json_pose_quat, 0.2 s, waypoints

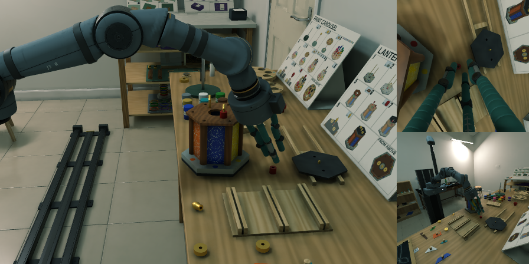R 844 94 882, 42 17 -89, 82 34 46, 31. Base. Camera 569 -766 1360, 9 90 -43, 100 -10 0
{"arm": {"position": [0.844, 0.094, 0.882], "rotation": [0.132, 0.539, 0.809, 0.195], "gripper": 0.031}, "base": [0.000, 0.000, 0.000]}

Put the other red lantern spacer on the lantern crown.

{"arm": {"position": [0.847, 0.094, 0.874], "rotation": [0.132, 0.539, 0.807, 0.201]}}
